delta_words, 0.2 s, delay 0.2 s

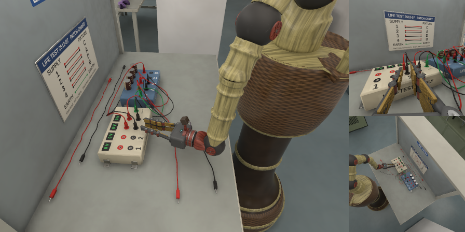R -107 632 623, -91 7 40, 40 0 91, 22. Base. Camera 730, 0 68 73, 100 0 0

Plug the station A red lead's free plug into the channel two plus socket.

R right 44 up 37 near 22 tipnear 12 cw 8 tipright 8 B500500500
